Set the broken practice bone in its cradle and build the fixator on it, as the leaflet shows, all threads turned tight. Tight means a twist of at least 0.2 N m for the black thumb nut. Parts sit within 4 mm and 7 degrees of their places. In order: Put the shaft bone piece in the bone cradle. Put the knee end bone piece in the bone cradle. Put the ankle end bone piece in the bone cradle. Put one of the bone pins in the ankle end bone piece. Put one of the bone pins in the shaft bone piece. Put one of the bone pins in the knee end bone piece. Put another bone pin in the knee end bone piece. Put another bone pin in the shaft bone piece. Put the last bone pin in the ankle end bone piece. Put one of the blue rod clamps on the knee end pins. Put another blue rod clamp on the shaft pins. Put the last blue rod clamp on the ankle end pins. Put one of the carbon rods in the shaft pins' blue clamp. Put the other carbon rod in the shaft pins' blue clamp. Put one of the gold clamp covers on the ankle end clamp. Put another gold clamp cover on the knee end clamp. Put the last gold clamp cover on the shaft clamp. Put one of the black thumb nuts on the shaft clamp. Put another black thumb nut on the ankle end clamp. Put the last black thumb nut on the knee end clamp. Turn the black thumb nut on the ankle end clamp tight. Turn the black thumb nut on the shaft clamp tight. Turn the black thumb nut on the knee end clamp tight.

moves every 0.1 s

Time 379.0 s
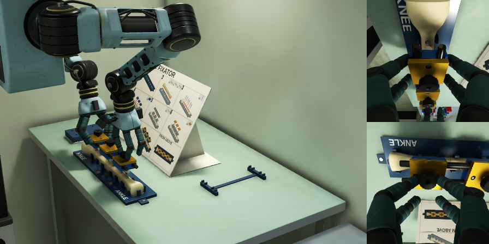C522 R463678622506600504444500583023t519481632i519520631m481520631r481480631e499576574 L434684660518594471585499553047t519532631i519469630m481469630r481532631e361600705

R501500495500526500500t500511496i500483494m500485495r500515495
R502500492500544499500t500517493i500474489m500477490r500523490
R501499490501557499500i500476489m500481491r500519491
R500499488500566499500t500515494i500478491m500490496r500510496
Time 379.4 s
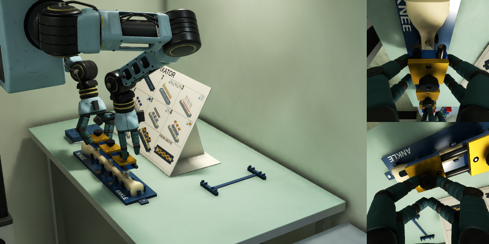C522 R464678620508600501491500600019t519483631i519518631m481506626r481494626e500579572 L434684660518594471585499553047t519532631i519469630m481469630r481532631e361600705

R498499488501569500500t500512496i500482494m500498500r500502500
R496500488500571500500t500510497i500485495m500501501r500499501
R494500489500571500500t500508498i500487496m500502501r500498501
R493500491500571500500t500506498i500489496m500504501r500496501
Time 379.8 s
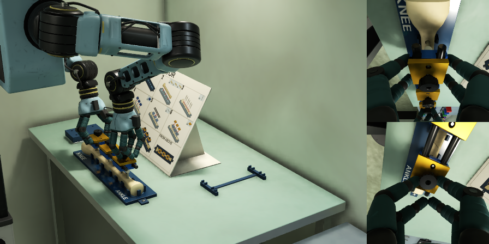C522 R462678616506600494566500575020t519482631i519519631m481508627r481492627e501585568 L434684660518594471585499553047t519532631i519469630m481469630r481532631e361600705

R492500492501570500500t500505499i500491497m500505502r500495502
R491500494501570500500t500505499i500493498m500506502r500494502
R489500495500570500500t500504499m500505502r500495502
R489500498500571500500i500494498
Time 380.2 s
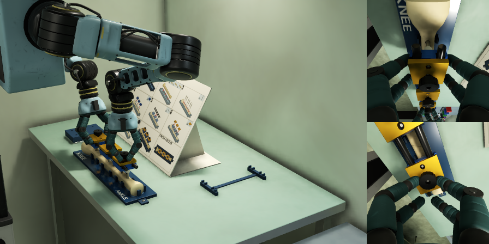C522 R459678615500600492600500504021t518482631i519519631m481513629r481487629e501591563 L434684660518594471585499553047t519532631i519469630m481469630r481532631e361600705

R489500500500571500500i500493498
R490500502500571500500t500506499i500492498m500499500r500501500
R490500504500570500500t500506498i500491497
R492500506500570500500
